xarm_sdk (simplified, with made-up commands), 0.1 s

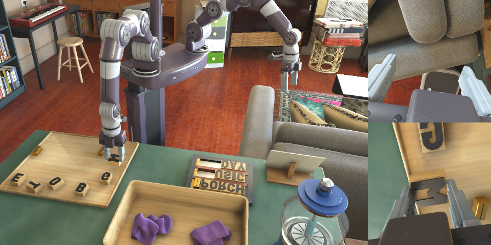R 191 -507 74, 0 0 -100, -85 -53 0, 49. L 568 234 258, 16 0 -99, 0 -100 0, 94. Base. Camera 1038 -1120 895, -53 66 -54, 77 64 3
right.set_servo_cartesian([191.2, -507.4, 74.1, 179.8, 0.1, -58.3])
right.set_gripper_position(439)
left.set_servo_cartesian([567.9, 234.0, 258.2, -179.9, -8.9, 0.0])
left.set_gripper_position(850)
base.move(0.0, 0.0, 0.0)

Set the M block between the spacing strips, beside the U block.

right.set_servo_cartesian([231.3, -480.9, 91.0, 180.3, 1.2, -47.3])
right.set_gripper_position(353)
left.set_servo_cartesian([568.4, 233.7, 257.9, -179.9, -9.0, 0.0])
base.move(-0.1, 0.0, 0.0)
